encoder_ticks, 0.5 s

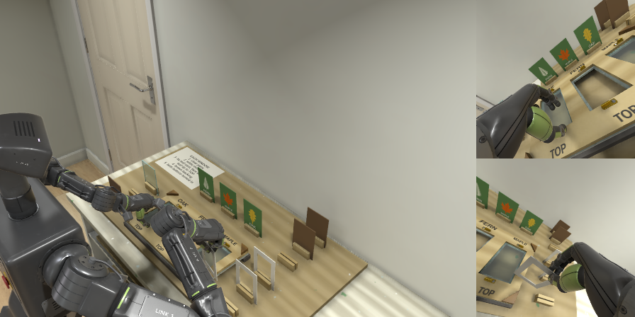R joints 51 49 -44 141 38 -108 70, 412 -195 1054, 12 0 -99, 98 -14 12, 0, tips 15 39 124, 23 52 125, 6 51 126, -10 42 57, -22 42 51. L joints 47 52 -77 134 6 -80 82, 426 154 920, 25 -2 -97, -97 1 -25, 38, tips 15 -20 125, 24 -72 126, 7 -72 125, -10 -41 65, -22 -39 59. Torso joints 468. Base. Camera -119 -916 1977, 55 61 -57, 74 -67 -2
2632,2602,1550,3652,2485,814,2844,0,15,39,124,23,52,125,6,51,126,-10,42,57,-22,42,51,2585,2641,1171,3568,2120,1133,2977,38,15,-20,125,24,-72,126,7,-72,125,-10,-41,65,-22,-39,59,468,0,0,2048

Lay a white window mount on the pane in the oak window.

2785,2387,1213,3642,2248,735,3051,0,15,46,122,23,49,124,6,48,123,-10,41,56,-21,41,52,2630,2656,1204,3597,2232,1105,2946,36,15,-22,125,24,-72,126,7,-72,125,-10,-40,66,-21,-39,58,467,0,0,2048
